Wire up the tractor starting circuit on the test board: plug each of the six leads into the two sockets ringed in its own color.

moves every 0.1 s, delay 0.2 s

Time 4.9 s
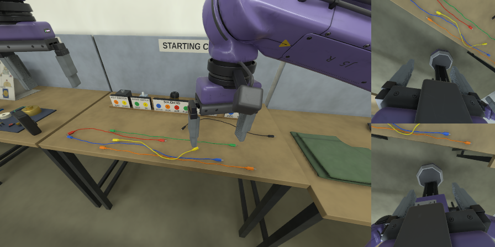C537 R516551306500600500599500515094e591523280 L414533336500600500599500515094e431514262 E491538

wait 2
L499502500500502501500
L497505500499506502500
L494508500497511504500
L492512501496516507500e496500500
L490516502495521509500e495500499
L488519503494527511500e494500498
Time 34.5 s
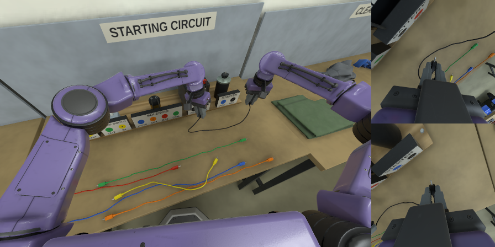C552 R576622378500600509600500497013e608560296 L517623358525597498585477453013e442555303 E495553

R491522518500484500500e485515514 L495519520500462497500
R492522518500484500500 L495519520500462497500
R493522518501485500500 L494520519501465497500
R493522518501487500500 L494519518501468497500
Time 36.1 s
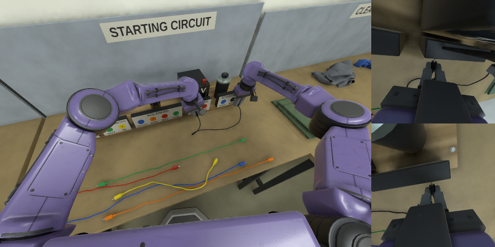C552 R570637391497600509595500532013e595569307 L513637372525595519591470530013e446558303 E495553

R497500510 L496500510
R496499510501500500500 L497500509
R496500510 L496499511502500501500
R496500512 L496499513
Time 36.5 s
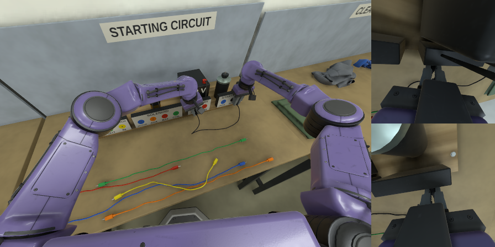C552 R569638394497599510595500532013e592569309 L512638375525595519591470530013e447560304 E495553

R496500513502500501500 L495499514
R496500513 L495499514502499500500
R495500513 L495499514
hold
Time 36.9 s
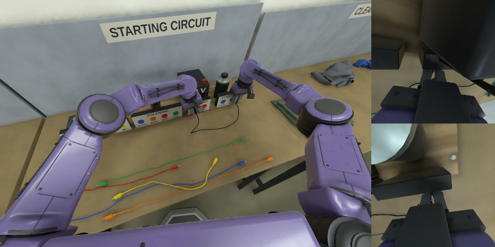C552 R568638397497600509595500532013e588571312 L512638378524595519591471530013e449562305 E495553

hold
R496500510 L495499513
hold
hold
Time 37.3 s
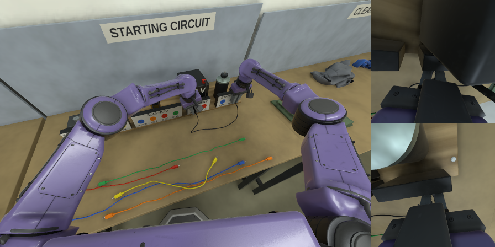C552 R568638398497599510595500532013e586571313 L511638379525595519591471530013e449563305 E495553

R495501511 L495501513
R494501513503501501500 L494502515504498501500
hold
hold
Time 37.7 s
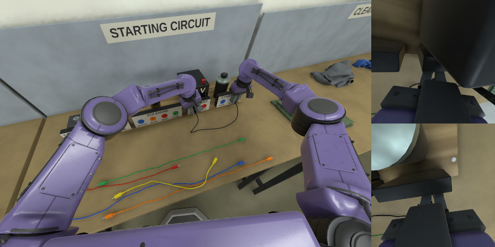C552 R568638399497600509595500532013e585571314 L511638380525595519591471530013e449564306 E495553

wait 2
R493502515504500502500 L492503516
R492503517 L491503518
L490503518504499501500
hold
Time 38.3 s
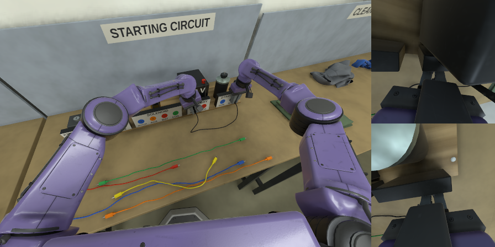C552 R567638399497599510595500532013e584572315 L511638380524595519591471530013e449564307 E495553

hold
hold
hold
R494502513503500501500 L493502513502499501500
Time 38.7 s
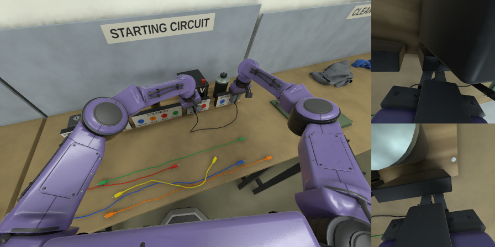C552 R567638400497599510595500532013e583572316 L510638381525595520591470529013e448564307 E495553

R496501509502500501500 L495501509501499500500
R498501504501500500500 L497500504500499500500e493493500
R499500501500500500500e512498495 L499499500499499500500
R499500500 L499499499
R499500500 L499499499
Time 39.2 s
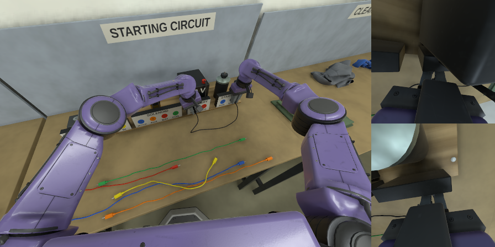C552 R568638397497600509595500532013e587570312 L511638378525595519591470530013e447562305 E495553

L499499500500500500500
R499500501 L499499500
hold
R499500500
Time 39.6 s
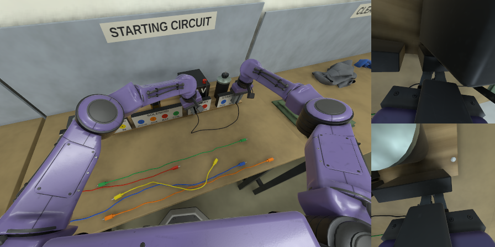C552 R568637396497600509595500532013e589570310 L512637377525595519591470530013e447562304 E495553

R500500500 L500499499
R500500500
R500500500500500500511 L500500499500500500511
hold
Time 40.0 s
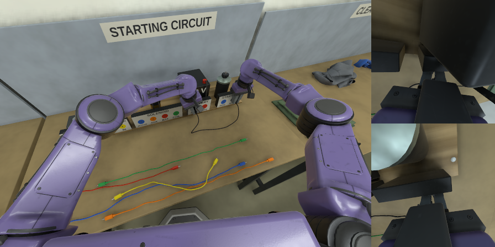C552 R569637396497599510595500532013e589570310 L512637377525595519591470530013e448562304 E495553

hold
R499500500 L499500500
R498498499 L498498500
R497491494500502500500 L494491495500498501500
R495482487500504500500 L487483489500496501500
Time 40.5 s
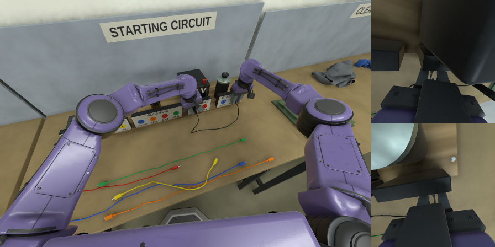C552 R568637396497599510595500532024e589570310 L512637377525595519591470530024e447562304 E495553

R489478477500508500500 L473478480500489501500
R481479469500513500500 L457479472499482502500
R475484463500519500500e523483485 L442484466498474503500
R471489461500523500500 L433490463497468503500e466442475
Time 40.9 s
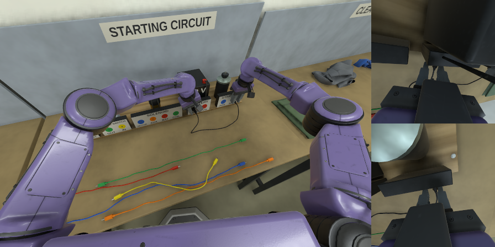C552 R566633392498599510596500527024e595565307 L507633373523595521589471536024e440550302 E495553

R470494461499526500500 L428495462496465503500e471446472
R469496461499527501500 L427497461496463503500e477451469
R469498460499528501500 L426498460496463504500e483455468
R469498460500528500500 L426498460496463503500
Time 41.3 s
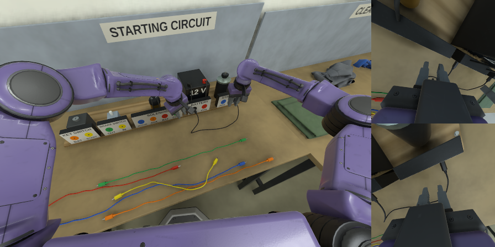C552 R558630381500599510600500502024e600561303 L487630363513596524573475563024e431533294 E495553

R469498460500528500500 L426497460495463503500
R469498460500528500500 L426498460495462502500
R469499461499528500500e496486499 L426498460495462502500e488473469
R469499461499528500500 L427499459495462502500e486478470
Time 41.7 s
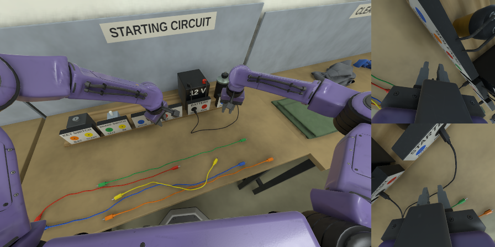C552 R548629368503599510596500472024e601556301 L464629350500597523543479588024e426521283 E495553

R469500460499527500500 L427499459495463501500
R468499460500527501500 L428500459494463501500
R468500460500528501500 L428501459494463500500
R468501460500528500500 L428502459494462500500e483490476
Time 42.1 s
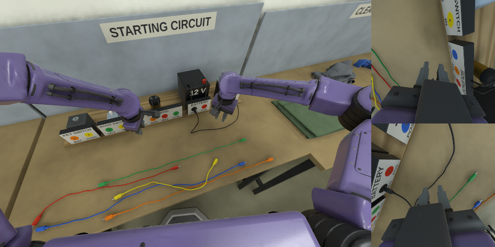C552 R538629356506599508584500445024e598551301 L441628338492598516505484599024e421514274 E495553

R469502461500528500500 L429502459495462500500e480492477
R469502460499528500500 L429502459495462499500
R469502460499528500500e478483505 L429502458495463499500
R469501460500527500500e472478503 L430503458495463498500e487496483
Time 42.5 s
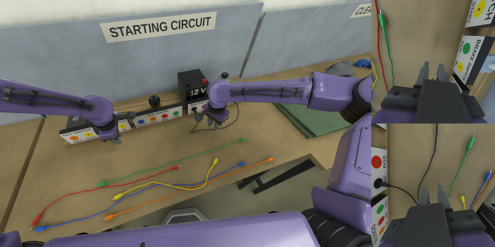C552 R528629343508599507563500423024e592544303 L419629325488599506465490593024e415511266 E495553

R468502460500527500500e465471500 L432503459496463498500e495496489
R468502460500527500500e448452490 L435502462496463497500e500498494
R469502461499526501500e434441479 L442501467497465498500e500500498
R472502464500523500500e427440470 L451501473497469498500e500501502
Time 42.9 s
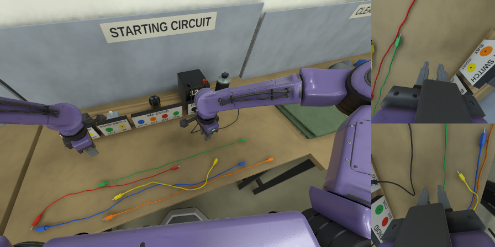C552 R518630331510599504538500408024e582536303 L398630312490599497431496573024e411510261 E495553

R478501471500519500500e437453469 L462500479498476498500e501502505
R484501479500514500500e452469474 L473500485499483499500e500502504
R491501488 L485500491499490500500
R496501494500504501500
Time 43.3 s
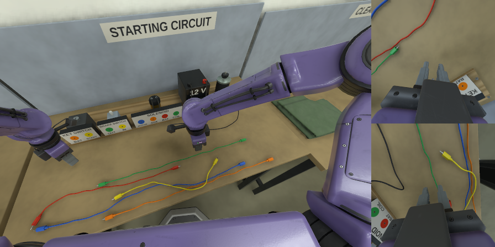C552 R510630320510599501515500401024e562519294 L383630303495600492412500547024e412510262 E495553

R499500498
hold
hold
hold
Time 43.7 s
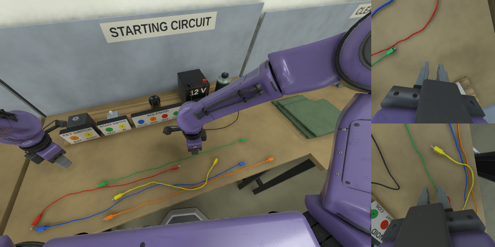C552 R508630317510600501509500400024e558517292 L380630302496599491409500541024e411510262 E495553

hold
L500499500 B498500505
B494500518
L499499499 B488500537
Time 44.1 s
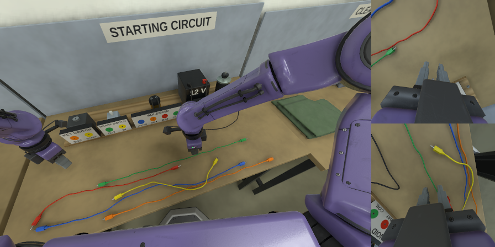C552 R508630317510600501509500400024e558517292 L380630302496599491409500541024e411510262 E495553

L498500497 B482499554
B479499562
R498499497 L498500496501499499500 B479499561
B482499551
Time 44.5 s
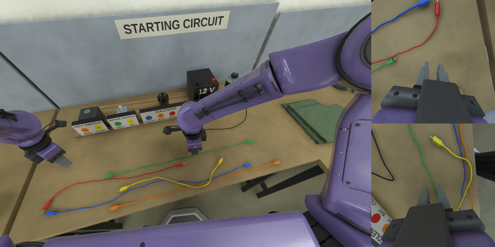C552 R508630317509600501509500400024e556517292 L380630301495599490409500541024e410510258 E495553

B488499537
L503499503 B495500517
R502501503 L503500504
hold
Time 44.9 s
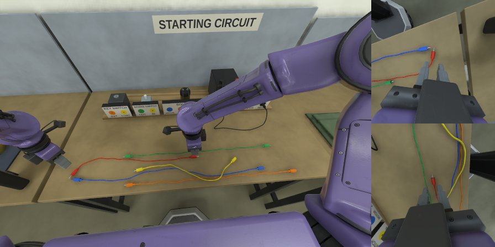C552 R508630318510600501509500400024e558517293 L380630302497600491409500540024e411511262 E495553

hold
hold
R500499498
hold
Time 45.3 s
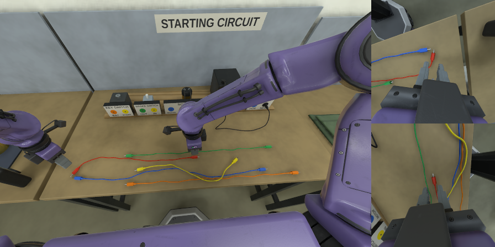C552 R508630317510600501509500400024e558517292 L380630302496600491409500540024e411510261 E495553

hold
hold
R500513500e486501500 L500513500
R500527499e472503500 L500527499
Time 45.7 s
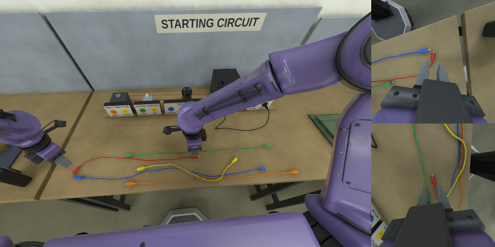C552 R508630317510600501509500400024e558517292 L380630302496600491409500540024e411510262 E495553

R500538499e460506501 L500538499
R500541500e456509501 L500542500
R500537501e460510500 L500537501500499501500
R501530500e466510499 L501530500
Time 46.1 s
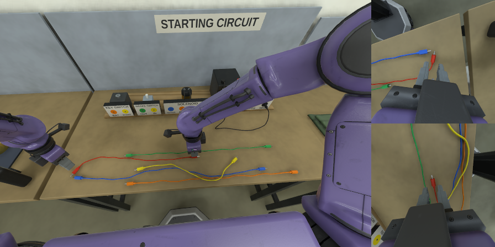C552 R508638317510600501509500400024e548519293 L380638302496600491408500540024e408515268 E495553

R501521500 L501521500
R501514499 L501514499500500500500
R500508500
R500504500 L500504500
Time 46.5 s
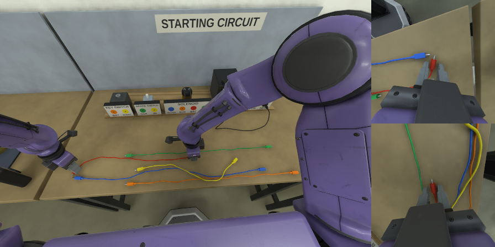C552 R508647317510600501509500400024e539522292 L380647302496599491408500540024e406520273 E495553

hold
R500500500500500500476 L500500500500500500476
hold
hold
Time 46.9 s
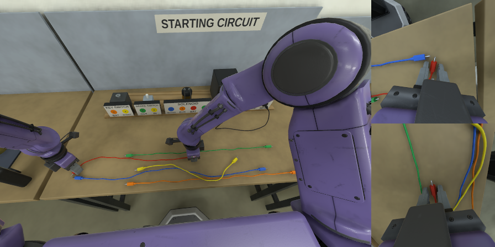C552 R508649317510600501509500400023e539522293 L380649302496599490408500540022e406521274 E495553

hold
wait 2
R502489502500499500500 L504489502500502500500
R503478505500497500500e510486490 L510478504501505501500
R508468509501493500500e516481486 L522465509501511502500
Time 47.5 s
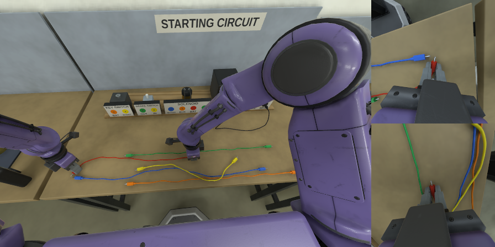C552 R508649317510600501509500400013e539522293 L380649302496599490408500540013e406520273 E495553

R513466512501489500500e522482487 L534460514502518503500
R519470517501485500500 L547464521502526503500
R524475522501482500500 L556473527502532504500
R528482525501479500500 L562485532503536504500e535489498
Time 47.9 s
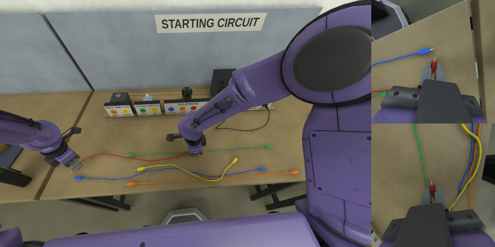C552 R510640320510600503517501401013e545516289 L387639305493599493414497551013e415513269 E495553

R530488527501478500500 L565493534504537504500e532494503
R532494527501478500500 L566497534504537503500
R532497527501478500500 L567499534505538502500
R533499527501479501500 L568499534505538501500
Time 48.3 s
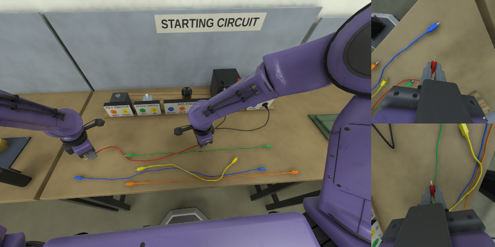C552 R518634328508600505539502408013e557515290 L406634315486599500440492579013e426510269 E495553

R533499528501479501500e541511507 L569499535506538501500
R533499528502479501500e542512506 L569499535506538500500
R533499527502478501500 L569499535506538500500
R533499526501478501500 L570499535506538499500
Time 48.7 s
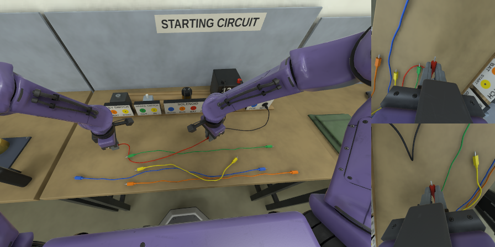C552 R529633336505600508559503419013e569518292 L427633325486598511477486596013e435510272 E495553

R532499527501478501500 L570499535506537499500e508511516
R532499527501478500500 L570499534506537498500
R532500527501479501500 L571499535506537498500
R532499527501478501500 L570499534505538497500
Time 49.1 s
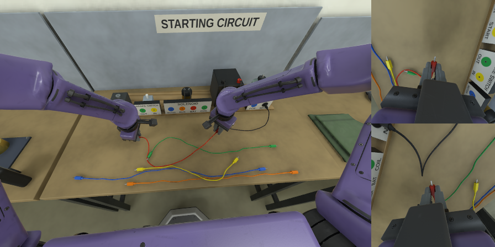C552 R540633346501599510578505438013e582523293 L452633338494597522522480595013e438514276 E495553

R533499527501479501500e536524499 L571499534505538497500
R533499527501478501500e534525499 L571498533505538496500
R532500527501478501500e531526499 L570498533505537495500
R531501528501478501500e526526501 L570498533505537495500
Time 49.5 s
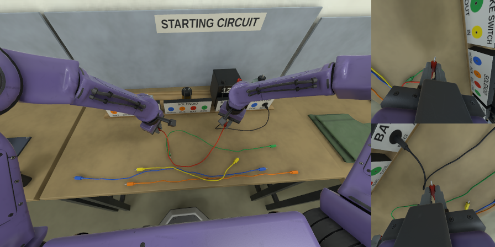C552 R549633353498599511589507456013e593530293 L471633347505596527554475580013e438520284 E495553

R530502529501479501500e521526502 L569499534504537495500
R528503531501479501500 L566502537504538494500
R526505532500479501500 L561505539503537494500
R521508534500480501500 L547509540502534494500
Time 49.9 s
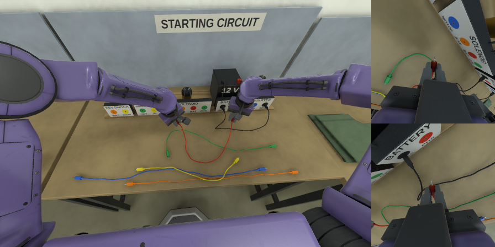C552 R559633362494599511597508478013e601539294 L494632357520595525580469551013e437534295 E495553

R516511535500482501500 L532512538502531495500
R509512531501486501500 L516513532501524496500
R504510524501489500500 L506512525501518496500
R501506514 L500509515
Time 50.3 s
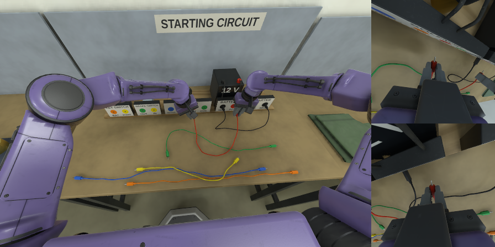C552 R565636373491599509600509499013e600547299 L509635369534593517591463518013e438554303 E495553

R500503507
hold
hold
hold
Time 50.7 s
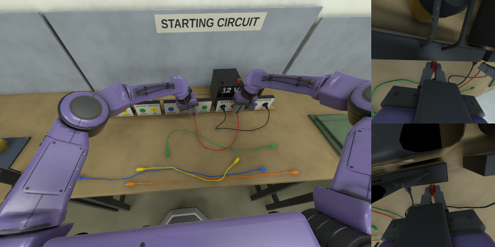C552 R566638378490599509599509507013e598549301 L510637374538591513592461507013e440561304 E495553

R500499501 L499500502
R499499503 L499500504
R499499505 L499500506
R499499508 L499500508
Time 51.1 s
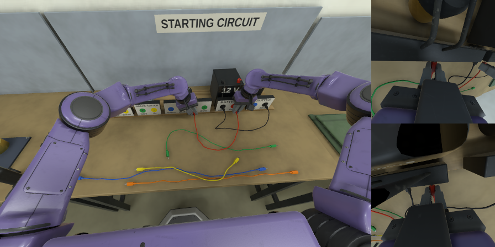C552 R566638378490599509599509507013e598549301 L510638374538591513592461507013e440561305 E495553

R499500510 L499500509501500500500
R499500511501500501500 L499500510
R499500511 L498500511
R499500512 L498500512
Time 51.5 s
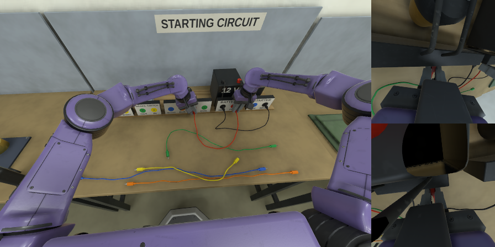C552 R566638381490599509599509507013e596550303 L510638377538591513592461507013e441563305 E495553

R500500513502500500500 L498500514502499500500
R500500514 L498500514
L499500514
R500500512502501500500 L499500512
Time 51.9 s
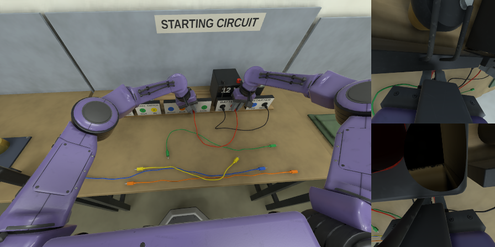C552 R565638383489599509599510507013e595552306 L510638379538592513592461506013e444566306 E495553

R500500506501501500500 L499500506501499500500
R501500499500501500500e506498496 L499500500500500500500
R501500498 L499500499
L499500499
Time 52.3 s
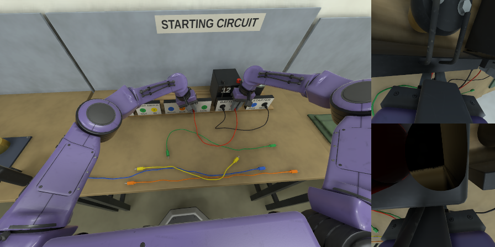C552 R565638384489599509599510507013e594552306 L510638380538592514592461506013e444566306 E495553

hold
hold
hold
R500500499500500500511 L499500499499499500511
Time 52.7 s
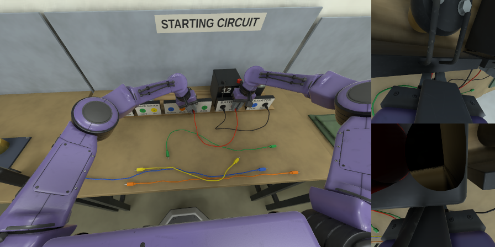C552 R565638383489599509599510507013e596552304 L510638379538591513592461506013e443565305 E495553

hold
hold
L500499500500500500500
R500498499
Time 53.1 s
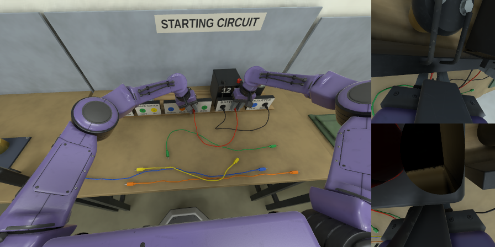C552 R566638383489599509599510507024e596552304 L510638379538592513592461507024e443565305 E495553

R501490498
R501482497
R496478496500500501500
R488480496499500503500
R474487495499500506500
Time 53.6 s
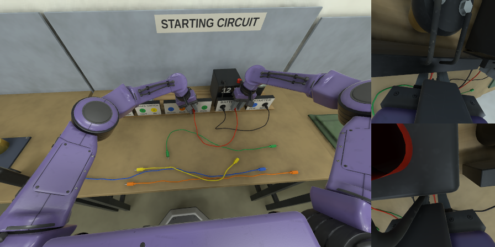C552 R566635382489599509599510507024e597550302 L510638379538592513592461507024e443565305 E495553

R462494496499500507500
R461502497500500507500e494503505
R468507499500500506500
R479513500
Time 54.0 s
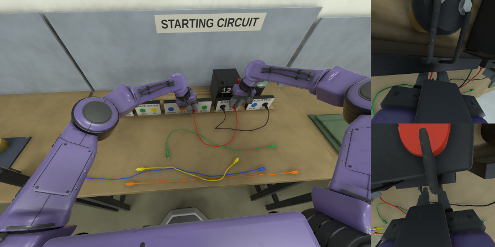C552 R558631381484598509599516507024e595548303 L510638379538592513592461507024e443565305 E495553

R487516501
R493517501
R496514501
R498509500
